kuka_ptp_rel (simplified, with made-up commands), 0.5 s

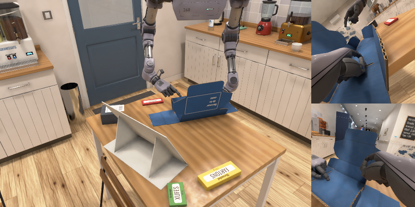R joints -47 13 112 91 -41 -71, 149 -131 130, 8 58 -81, 84 40 37, 0, tips 32 78 95, 26 110 121, 5 41 64, -11 38 59, -27 36 55. L joints -36 3 83 84 -46 -119, 95 105 -12, 17 -28 -95, -51 80 -33, 0, tips 33 -78 95, 26 -110 121, 5 -40 64, -11 -38 59, -27 -36 55. Torso joints 689. Base. Camera 1379 -161 810, -86 -6 -51, -5 100 -4

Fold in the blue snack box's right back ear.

R: PTP_REL {A1 -2.72, A2 -3.04, A3 1.41, A4 -0.08, A5 2.78, A6 1.57}
L: SET_index({index_x 0.0, index_y 1.5, index_z -0.1})
